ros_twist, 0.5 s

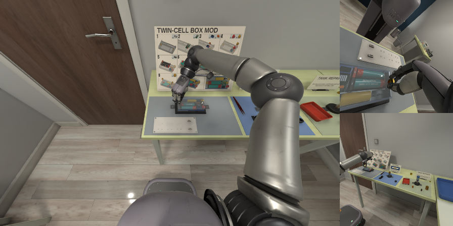R 482 -41 51, -4 3 -100, -77 64 5, 7, tips 11 27 105, 20 46 106, 5 46 105, -8 36 47. Base. Camera 123 0 456, 58 1 -82, 1 -100 0

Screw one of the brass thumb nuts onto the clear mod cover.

twist: {linear: {x: -0.002, y: -0.003, z: -0.001}, angular: {x: 0.00, y: 0.00, z: 0.00}}
gripper: {position: 0.000}
thumb: {thumb_x: 0.001, thumb_y: -0.008, thumb_z: 0.004}
index: {index_x: 0.001, index_y: 0.003, index_z: 0.002}
middle: {middle_x: 0.001, middle_y: 0.002, middle_z: 0.002}
ring: {ring_x: 0.000, ring_y: 0.000, ring_z: 0.000}
cmd_vel: {linear: {x: 0.000, y: 0.000}, angular: {z: 0.000}}
